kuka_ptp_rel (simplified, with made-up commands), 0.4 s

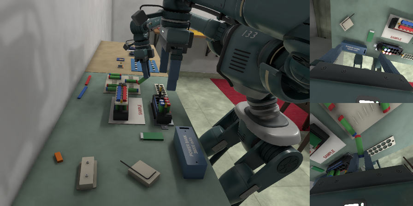R joints 107 55 -112 111 -69 83 -106, 381 -225 92, -23 11 -97, -39 -92 -1, 17. L joints 119 47 -95 114 -66 97 -112, 378 175 239, 0 0 -100, 0 -100 0, 110. Torso joints 322. Base. Camera 488 665 417, -16 -87 -46, -99 12 11

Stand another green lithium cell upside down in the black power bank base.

R: PTP_REL {A1 -8.51, A2 -11.59, A3 5.65, A4 -10.82, A5 24.64, A6 -2.66, A7 8.74}
R: GRIP(10.1)
L: PTP_REL {A1 -0.18, A2 0.05, A3 -0.10, A4 0.18, A5 -0.21, A6 -0.20, A7 0.06}
SET_torso({t1 1.9})
